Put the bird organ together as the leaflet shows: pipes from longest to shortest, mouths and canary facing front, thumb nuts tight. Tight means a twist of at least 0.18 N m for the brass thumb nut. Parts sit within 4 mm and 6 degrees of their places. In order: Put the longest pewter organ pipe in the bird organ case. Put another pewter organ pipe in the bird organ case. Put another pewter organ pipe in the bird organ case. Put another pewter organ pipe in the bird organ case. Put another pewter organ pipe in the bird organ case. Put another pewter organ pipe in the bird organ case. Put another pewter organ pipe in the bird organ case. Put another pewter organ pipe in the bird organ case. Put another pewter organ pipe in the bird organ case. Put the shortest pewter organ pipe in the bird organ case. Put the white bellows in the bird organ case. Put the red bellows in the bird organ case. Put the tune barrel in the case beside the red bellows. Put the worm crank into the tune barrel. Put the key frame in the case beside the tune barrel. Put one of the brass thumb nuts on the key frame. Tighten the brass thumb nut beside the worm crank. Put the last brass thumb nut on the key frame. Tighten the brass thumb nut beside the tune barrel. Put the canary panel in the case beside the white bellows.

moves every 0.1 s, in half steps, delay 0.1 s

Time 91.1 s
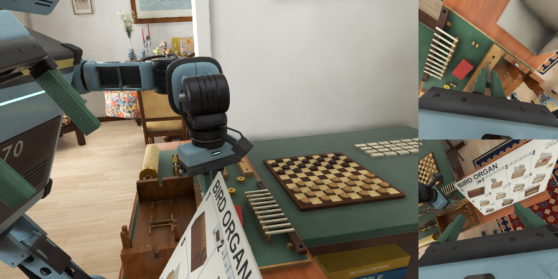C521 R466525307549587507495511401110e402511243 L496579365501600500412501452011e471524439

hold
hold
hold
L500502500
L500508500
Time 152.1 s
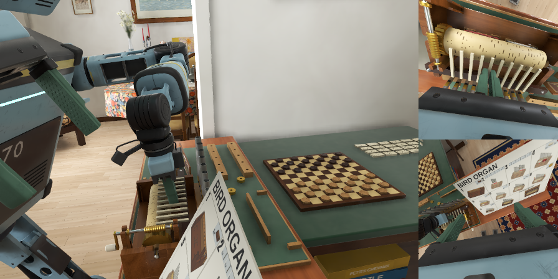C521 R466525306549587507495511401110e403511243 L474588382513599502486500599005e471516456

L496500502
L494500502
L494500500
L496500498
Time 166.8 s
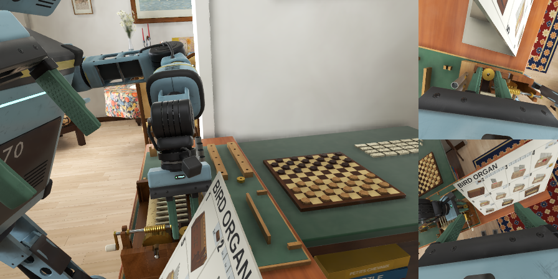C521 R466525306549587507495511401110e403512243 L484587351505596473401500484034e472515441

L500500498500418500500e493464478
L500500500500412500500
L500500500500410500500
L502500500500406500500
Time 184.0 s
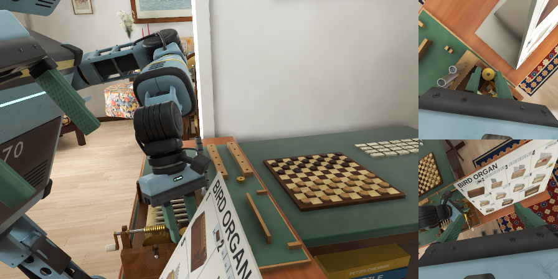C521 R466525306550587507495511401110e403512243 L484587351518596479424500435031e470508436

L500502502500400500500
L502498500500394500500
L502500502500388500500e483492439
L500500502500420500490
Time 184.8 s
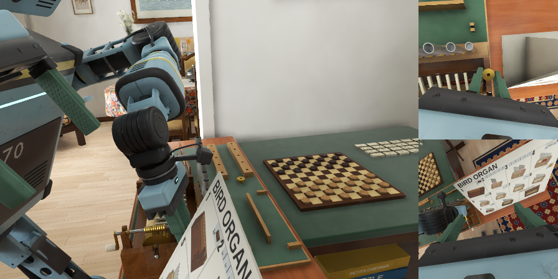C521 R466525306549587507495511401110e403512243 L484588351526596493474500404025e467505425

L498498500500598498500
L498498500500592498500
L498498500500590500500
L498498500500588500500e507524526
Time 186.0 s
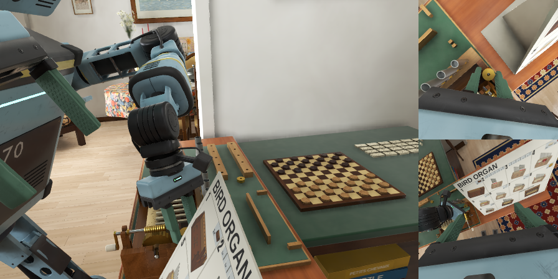C521 R466525306549587507495511401110e403512243 L484588351521596483436500423032e469506434

L500500502500394500500
L502498502500388500500
L500498500500420500490
L498500498500510500500e500496500
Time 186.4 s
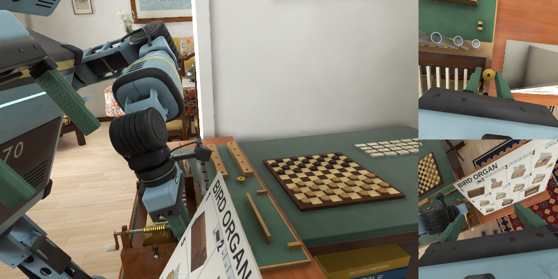C521 R466525306549587507495511401110e403512243 L484588352527596503510500400032e466504423

L500502500500584500500e512494541
L500500500500608500494
L500500500500600500500
L500500500500572500500
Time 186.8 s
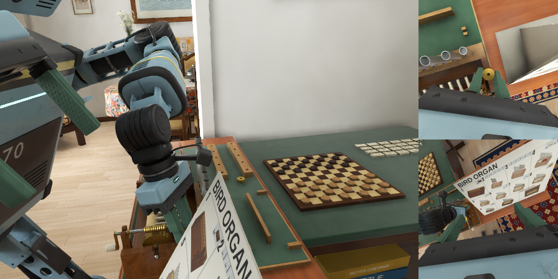C521 R466525307549587507495511401110e403512243 L484588351525596488456500410025e468504428

L500500500500544500500
L500500500500532500500
L500500500500530500500
L500500500500530500500
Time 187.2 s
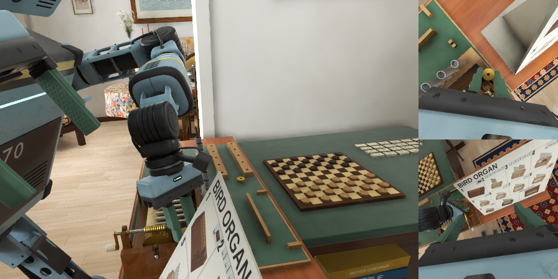C521 R466525306549587507495511401110e403512243 L484588351519596480428500431025e470507434

L500500500500530500500
L500500500500530500500
L500500500500538500500
L500502500500560500500
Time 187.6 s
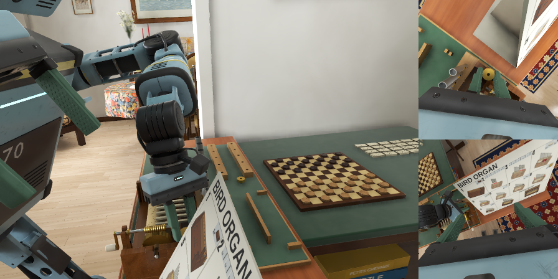C521 R466525306549587507495511401110e403512243 L484588351514596476413500450025e470509437

L500502500500576500510
L500502500500540500507e502510506
L500500500500472498500
L500498500500426498500
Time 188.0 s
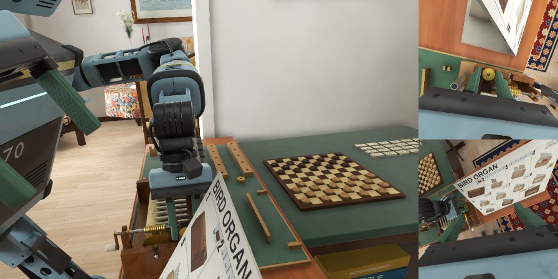C521 R466525307549587507495511401110e403512243 L484588351504596473401499484032e471513440

L498500500500412500500
L500500500500412500500
L502500500500408500500e486470455
L502500500500402500500
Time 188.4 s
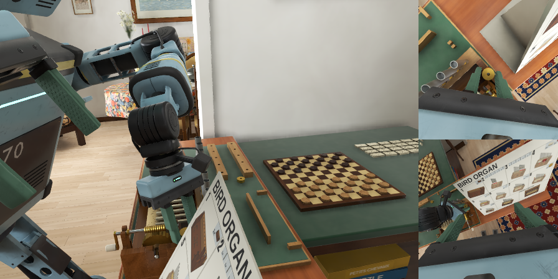C521 R466525306549587507495511401110e403512243 L484588351521596482434500425032e470507435

L500500500500396500500
L500500502500388500500
L500500502500406500490
L500500500500490500500
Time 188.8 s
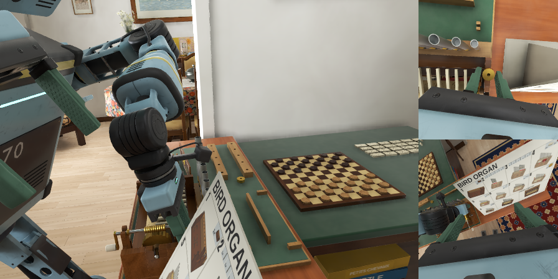C521 R466525306549587507495511401110e403512243 L484588352527596502507500400032e466504423

L500500500500574500500e512496537
L500500500500606500495
L500500500500608500500
L500500500500602500500
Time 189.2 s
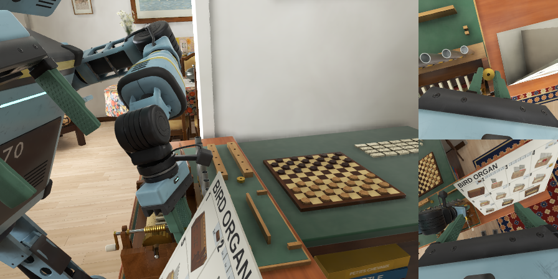C521 R466525307549587507495511401110e403512243 L484588351525596489459500409024e467504427

L500500500500594500500
L498500500500590500500
L498500500500588500500e507522528
L498500500500586500510
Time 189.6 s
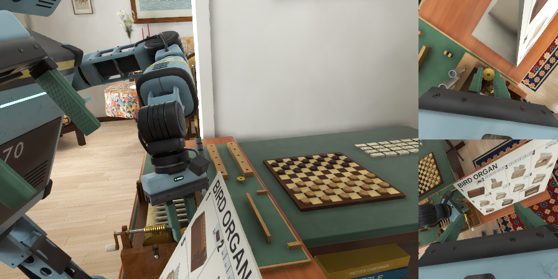C521 R466525306549587507495511401110e403512243 L484588351513596476413500450023e470509438

L500500500500542500508
L500500500500472500500
L500500500500426498500
L500500500500412500500
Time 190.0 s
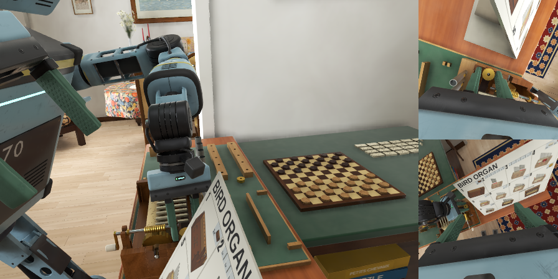C521 R466525307549587507495511401110e402511243 L484588351509596474406500466031e471511439

L502498500500412500500
L502500502500408500500e488470455
L500500500500402500500
L500500500500394500500
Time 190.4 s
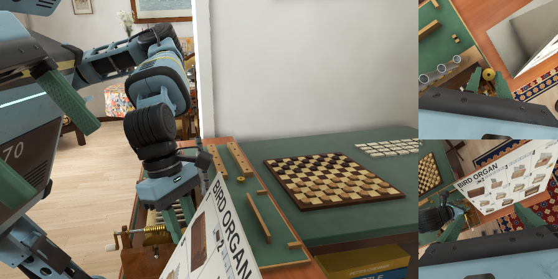C521 R466525307549587507495511401110e403512243 L484588352523596486449500414031e469505432

L500498500500388500500
L500500502500408500490
L500500500500492500500
L500502500500574500500e510496533
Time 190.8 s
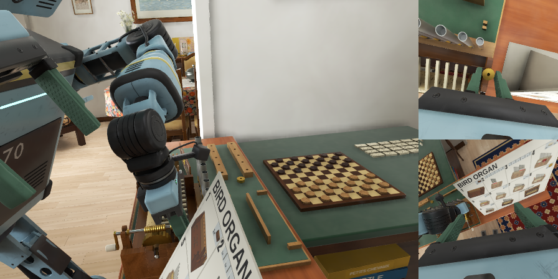C521 R466525306549587507495511401110e403512243 L484588352527596504513500401024e465504421

L500500500500606500500
L500500500500606500500
L500500500500600500496
L500500500500596500500
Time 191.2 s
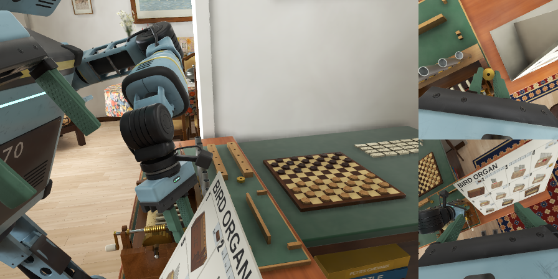C521 R466525306549587507495511401110e403512243 L484588351524596486450500413024e468504430

L498500500500592500500
L500502500500588498500
L498502500500586498510
L500502500500540500508
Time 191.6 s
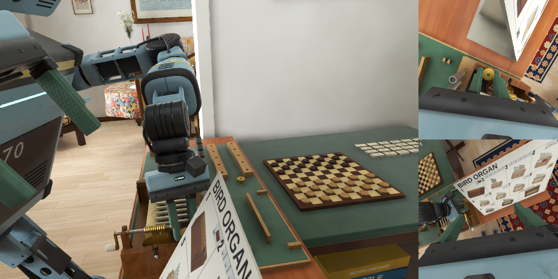C521 R466525306549587507495511401110e403512243 L484588351507596473404500473024e471511439

L502500500500470500500e496480492
L500500500500428498500
L500498500500414500500
L500498500500412500500
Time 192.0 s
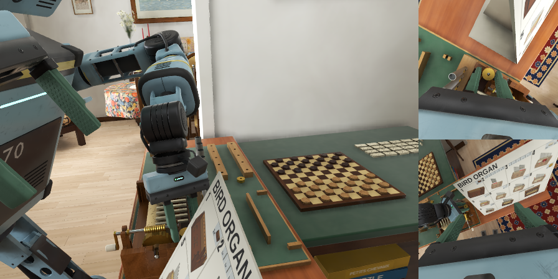C521 R465525306549587507495511401110e403512243 L484588351513596476413500451031e470509438

L502500500500408500500
L502500500500400500500e485478447
L500500500500402500500
L498498500500430500500
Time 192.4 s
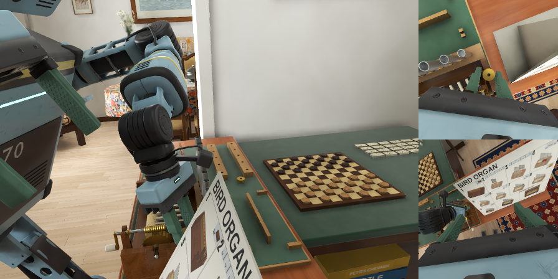C521 R466525306549587507495511401110e403512243 L484588352526596491466500406031e468504429

L500502502500458500500
L502500502500470500500
L500500500500472500500
L500500500500472500500
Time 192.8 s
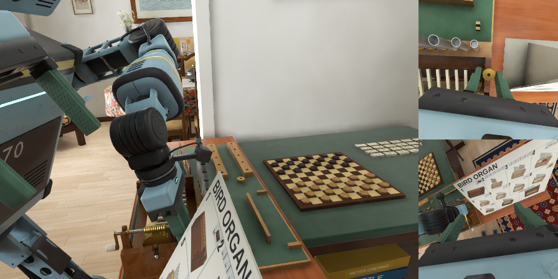C521 R466525306549587507495511401110e403512243 L484588352527596499497500400031e466503423

L500500500500474500500
L500500500500484500500
hold
hold
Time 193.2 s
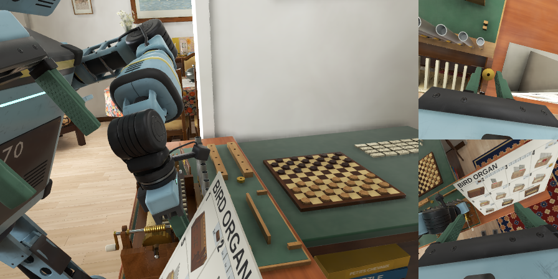C521 R466525306549587507495511401110e403512243 L484588352527596504515500401031e465504421

L500500500500546500490
L500502500500592500500e512496543
L500500500500606500500
L500500500500604500500
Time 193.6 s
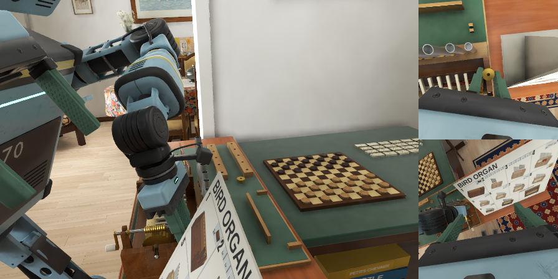C521 R465525307549587507495511401110e403512243 L484588351526596492471500404025e467503425

L500500500500598500495
L498500500500592500500
L498500500500578500500
L500500500500552500500
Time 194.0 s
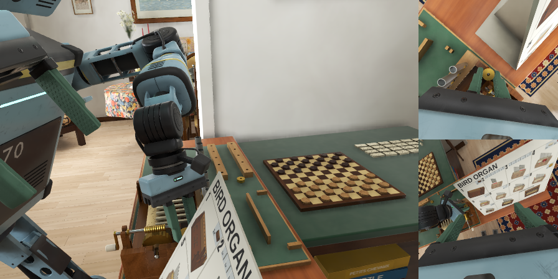C521 R466525306549587507495511401110e403512243 L484588351514596477415500447024e470507436

L500500500500534500500
L500500500500528500500
L500500500500528500500
L500500500500528500500
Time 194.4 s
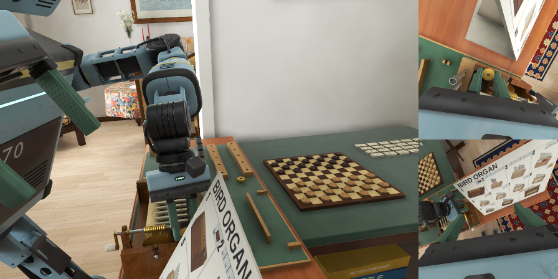C521 R466525306549587507495511401110e403512243 L484588351507596473404500472024e471511439

L500500500500528500500
L500502502500526500510
L500500500500494500507e498490496
L500500500500498500500
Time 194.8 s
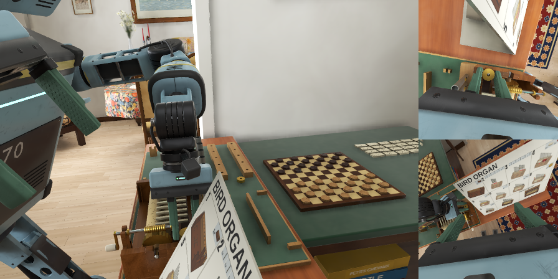C521 R466525306549587507495511401110e403512243 L484588351503596472401500489033e471514440

hold
hold
hold
hold
hold
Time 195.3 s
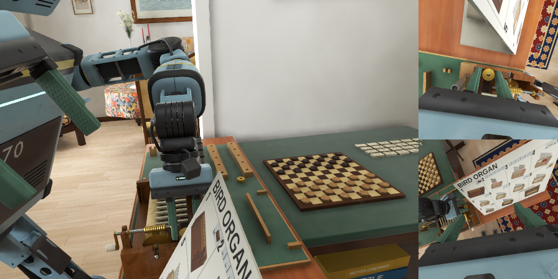C521 R466525306549587507495511401110e403512243 L484588351503596472401500489031e471513440

L500500500500498500500
L500500500500486500500
L500500500500472500500
L498500500500466500500
L500500500500466500500
